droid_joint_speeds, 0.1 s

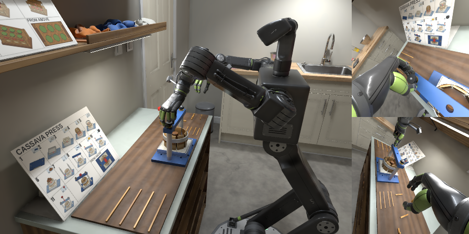R joints 110 95 -102 113 126 -56 -44, 394 -331 242, 15 22 -96, 56 78 27, 41, tips 15 19 124, 24 75 125, 6 75 125, -10 40 66, -21 40 59. L joints 123 14 -120 103 93 -92 140, 466 103 219, 0 -1 -100, -50 -87 0, 23, tips 15 -23 124, 24 -61 125, 6 -62 125, -10 -40 65, -21 -39 59. Torso joints 431. Base. Camera 164 1076 699, 24 -88 -40, -96 -27 0

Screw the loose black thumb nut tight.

[0.00, 0.00, 0.00, 0.01, -0.01, 0.00, 0.01, 0.57, 0.000, 0.000, 0.000, 0.000, 0.000, 0.000, 0.000, 0.000, 0.000, 0.000, 0.000, 0.000, 0.000, 0.000, 0.000, 0.06, 0.39, 0.04, 0.53, -0.66, 0.47, -0.95, 0.93, 0.001, -0.018, -0.005, -0.002, 0.014, -0.007, 0.000, 0.019, -0.007, 0.000, 0.000, -0.013, 0.000, 0.000, 0.000, 0.000, 0.000, 0.000, 0.00]
